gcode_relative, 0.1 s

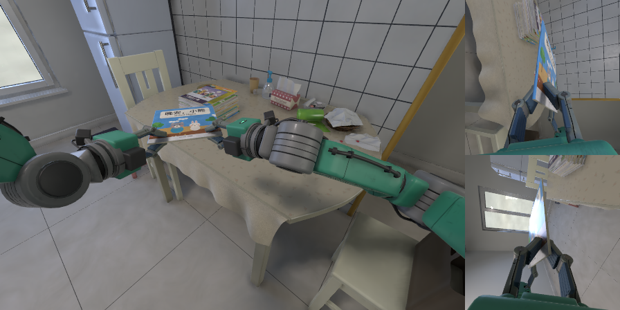R 532 -60 156, 79 56 -25, -21 -13 -97, 5. L 532 59 156, 78 -56 -26, 22 -14 97, 6. Base. Camera 127 -25 400, 77 -17 -61, -21 -98 0

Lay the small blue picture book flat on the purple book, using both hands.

T1 G91 G1 X-0.1 Y0.9 Z0.1 A0.0 B0.0 C0.0 S0.0
T2 G91 G1 X-0.1 Y0.9 Z0.0 A0.0 B0.0 C0.0 S0.0
M100 (base) 7.3 10.1 -0.7
